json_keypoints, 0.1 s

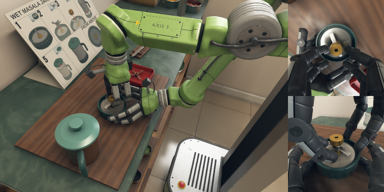R 485 245 40, 90 36 -26, 37 -93 -1, 126, tips 18 -73 147, 18 70 148, -18 56 146, -18 -51 146. L 484 235 75, 1 0 -100, 73 -69 1, 32, tips 19 24 147, 18 -24 147, -18 -24 146, -18 24 146. Base. Camera 262 664 568, 20 -67 -71, -93 -35 7
{"right": {"points": [377.4, 202.4, 71.4, 458.3, 313.1, 40.6, 511.7, 177.1, 39.1], "thumb": [18.3, -73.1, 147.5], "index": [18.4, 70.5, 148.0], "middle": [-18.4, 55.5, 145.5], "ring": [-18.4, -51.3, 145.6]}, "left": {"points": [483.0, 235.1, 195.0, 502.6, 216.6, 75.2, 464.6, 252.5, 74.8], "thumb": [18.8, 24.2, 146.7], "index": [18.4, -24.1, 146.8], "middle": [-18.4, -23.6, 146.4], "ring": [-18.4, 23.5, 146.4]}, "base": [0.0, 0.0, 0.000]}

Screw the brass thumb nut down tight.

{"right": {"points": [376.5, 199.8, 65.5, 457.1, 310.3, 33.3, 510.7, 174.4, 32.5], "thumb": [18.3, -73.0, 147.5], "index": [18.4, 70.4, 148.0], "middle": [-18.4, 30.6, 145.0], "ring": [-18.4, -27.5, 144.5]}, "left": {"points": [483.5, 235.0, 194.4, 502.3, 217.1, 74.5, 465.7, 251.8, 74.2], "thumb": [18.8, 21.6, 146.7], "index": [18.4, -21.0, 146.8], "middle": [-18.4, -21.7, 146.4], "ring": [-18.4, 21.2, 146.5]}, "base": [0.1, 0.1, 0.000]}
